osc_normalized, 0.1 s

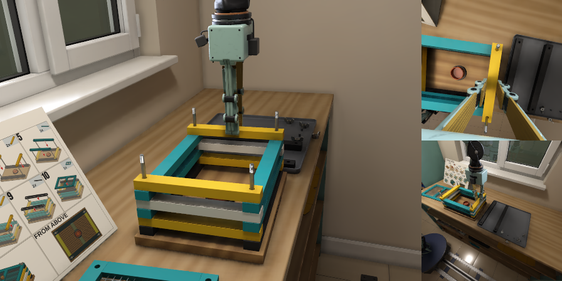R 719 -231 159, 0 0 -100, 53 -85 0, 29. Base. Camera 31 433 492, 71 -60 -37, -66 -75 -5

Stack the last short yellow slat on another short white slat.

[0.003, 0.001, 0.003, 0.003, -0.005, 0.000, 0.50, 0.000, 0.000, 0.000]
